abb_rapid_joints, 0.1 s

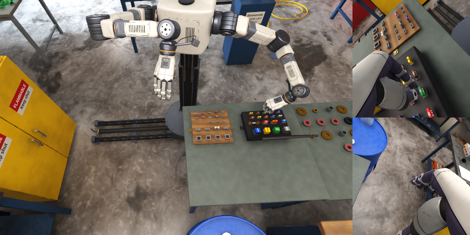R joints 113 18 -84 100 -103 94 -98, 522 21 1380, 0 0 -100, 100 0 0, 96, tips 15 -12 123, 21 106 124, 4 106 125, -13 107 122, -28 104 102. L joints -39 61 30 80 106 -83 -106, 272 565 973, 0 0 -100, -25 97 0, 0, tips 15 -42 123, 17 -53 124, 6 -44 68, -10 -40 60, -21 -40 54. Torso joints 891. Base. Camera 1023 180 2019, -49 -14 -86, -21 98 -4
T_ROB_R: MoveAbsJ [113.2,17.7,-84.4,100.2,-102.7,93.6,-98.5], vmax, fine, tool0;
T_ROB_R: g_MoveTo 96.0;
T_ROB_R: Set_thumb [15.0,-12.0,123.1];
T_ROB_R: Set_index [21.1,105.6,124.2];
T_ROB_R: Set_middle [4.0,106.3,125.3];
T_ROB_R: Set_ring [-12.5,106.7,121.6];
T_ROB_R: Set_little [-28.1,104.4,102.2];
T_ROB_L: MoveAbsJ [-38.8,60.8,30.5,80.4,105.9,-83.5,-106.3], vmax, fine, tool0;
T_ROB_L: g_MoveTo 0.0;
T_ROB_L: Set_thumb [15.0,-42.5,123.0];
T_ROB_L: Set_index [16.6,-52.8,124.1];
T_ROB_L: Set_middle [6.3,-43.7,68.2];
T_ROB_L: Set_ring [-9.8,-39.9,59.7];
T_ROB_L: Set_little [-21.2,-39.5,54.0];
Set_torso [890.8];
Set_base [0.0,0.0,0.0];

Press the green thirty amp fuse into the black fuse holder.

T_ROB_R: MoveAbsJ [113.0,17.5,-84.6,99.9,-102.9,93.4,-98.5], vmax, fine, tool0;
T_ROB_L: MoveAbsJ [-38.5,61.2,30.0,80.0,106.2,-83.6,-106.3], vmax, fine, tool0;
T_ROB_L: Set_thumb [15.0,-37.5,124.1];
T_ROB_L: Set_index [15.6,-55.7,125.1];
T_ROB_L: Set_middle [6.3,-43.7,74.6];
T_ROB_L: Set_ring [-9.8,-39.9,65.2];
T_ROB_L: Set_little [-21.2,-39.4,58.3];
Set_torso [891.9];
Set_base [0.0,-0.2,0.0];
